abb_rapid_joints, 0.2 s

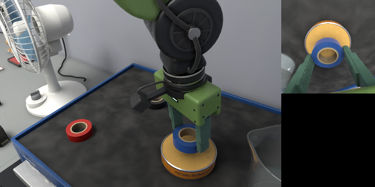R joints 18 30 109 4 34 -21, 779 -220 1023, 14 0 -99, 0 100 0, 61. Torso joints 623. Camera 537 -467 1364, 41 72 -57, 84 -53 -7
MoveAbsJ [17.8,29.8,109.1,4.4,33.5,-21.2], vmax, fine, tool0;
g_MoveTo 60.5;
Set_torso [623.0];

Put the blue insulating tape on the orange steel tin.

MoveAbsJ [17.6,30.7,109.9,4.6,31.9,-21.3], vmax, fine, tool0;
g_MoveTo 50.8;
